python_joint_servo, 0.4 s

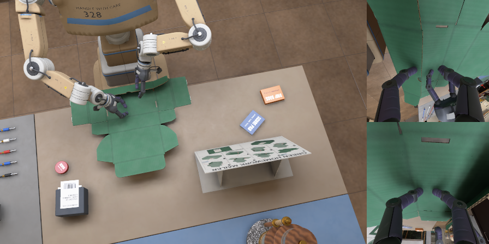R joints 63 11 -74 70 -68 -13 -44, 408 -22 19, 0 43 -90, -100 -1 -1, 19, tips 0 -18 146, 0 17 146. L joints 77 19 -99 120 -66 -43 5, 346 57 66, 38 -32 -87, 92 13 36, 45, tips 0 31 146, 0 -31 146. Torso joints 481. Base. Camera 1040 119 1545, -32 7 -94, 20 98 1
right.servo_j([1.107, 0.196, -1.287, 1.222, -1.192, -0.227, -0.760])
right.gripper.move(0.019)
right.move_thumb(0.000, -0.018, 0.146)
right.move_index(0.000, 0.017, 0.146)
left.servo_j([1.352, 0.331, -1.732, 2.091, -1.146, -0.755, 0.086])
left.gripper.move(0.045)
left.move_thumb(0.000, 0.031, 0.146)
left.move_index(0.000, -0.031, 0.146)
torso.move(0.481)
base.move(0.000, 0.000, 0.000)

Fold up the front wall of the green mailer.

right.servo_j([1.090, 0.181, -1.303, 1.189, -1.167, -0.229, -0.785])
right.gripper.move(0.036)
right.move_thumb(0.000, -0.024, 0.149)
right.move_index(0.000, 0.029, 0.151)
left.servo_j([1.364, 0.346, -1.724, 2.183, -1.184, -0.764, 0.172])
left.gripper.move(0.038)
left.move_index(0.000, -0.024, 0.147)
torso.move(0.480)
